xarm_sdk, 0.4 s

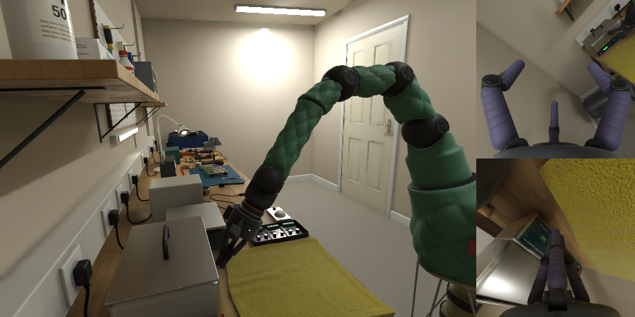R 527 -630 38, 40 -38 -83, -59 59 -55, 2. L 468 10 467, 61 -79 -7, -77 -56 -29, 102. Camera 975 -297 428, -84 -50 -21, -51 86 -4
right.set_servo_cartesian([526.8, -630.1, 37.8, -146.4, 1.0, -134.7])
right.set_gripper_position(16)
left.set_servo_cartesian([468.4, 9.6, 466.6, -104.2, -72.7, -129.0])
left.set_gripper_position(850)

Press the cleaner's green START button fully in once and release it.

right.set_servo_cartesian([526.5, -630.6, 40.0, -146.4, 1.0, -134.7])
right.set_gripper_position(2)
left.set_servo_cartesian([467.9, 9.7, 466.8, -103.9, -72.7, -129.3])
